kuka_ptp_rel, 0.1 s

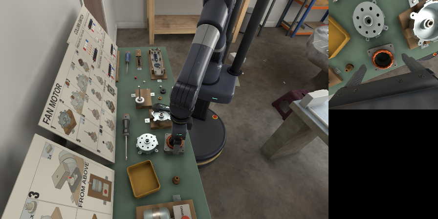R joints 2 41 77 0 61 70, 562 -20 61, 1 0 -100, -95 -31 -1, 104. Torso joints 442. Base. Camera 946 45 652, -64 -20 -75, -35 93 5

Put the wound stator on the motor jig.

PTP_REL {A1 0.03, A2 0.34, A3 0.07, A4 -0.02, A5 -0.38, A6 0.23}
